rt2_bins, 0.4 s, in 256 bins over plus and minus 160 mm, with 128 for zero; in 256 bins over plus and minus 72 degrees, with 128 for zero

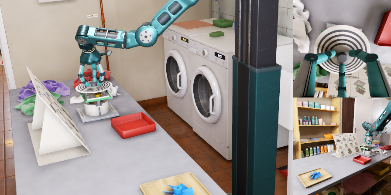R 548 -238 975, 0 0 -100, 24 97 0, 42, tips 0 -29 152, 25 15 152, -25 15 152. Base. Camera 625 1483 1514, -17 -92 -35, -98 20 -7

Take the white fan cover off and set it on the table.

0 128 128 126 128 128 128 183 128 128 128 128 128 128 128 128 128 128 128 128
